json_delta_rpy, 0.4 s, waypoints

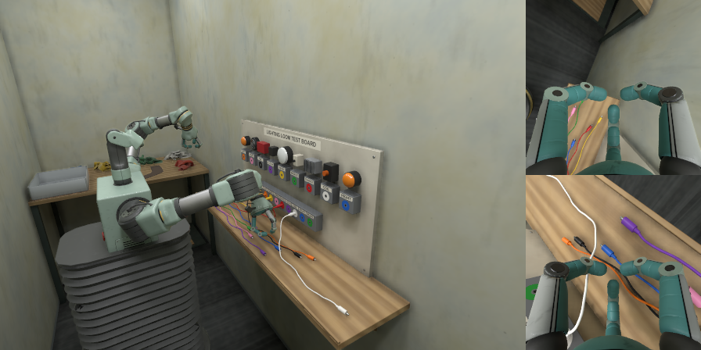R 506 -275 49, 5 -58 -81, -7 81 -59, 22, tips 0 -19 133, 17 10 133, -17 9 133. L 435 484 282, 29 51 -81, 40 71 58, 22, tips 0 19 133, 16 -10 133, -17 -9 133. Base. Camera 4 -1182 640, 44 84 -31, 88 -48 -4

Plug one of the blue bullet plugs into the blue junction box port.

{"right": {"position": {"x": 3.8, "y": -38.9, "z": -41.2}, "rotation": {"roll": -0.1, "pitch": 0.2, "yaw": -1.6}, "thumb": {"thumb_x": 0.0, "thumb_y": 0.1, "thumb_z": 0.0}, "index": {"index_x": 0.1, "index_y": -0.1, "index_z": -0.1}, "middle": {"middle_x": -0.5, "middle_y": 0.5, "middle_z": -0.1}}, "left": {"position": {"x": 0.1, "y": -0.2, "z": 0.1}, "thumb": {"thumb_x": 0.0, "thumb_y": -0.1, "thumb_z": 0.0}, "index": {"index_x": -0.1, "index_y": 0.0, "index_z": 0.1}, "middle": {"middle_x": 0.2, "middle_y": -0.4, "middle_z": 0.1}}, "base": {"forward": 0.0, "left": 0.1, "turn_left": 0.0}}
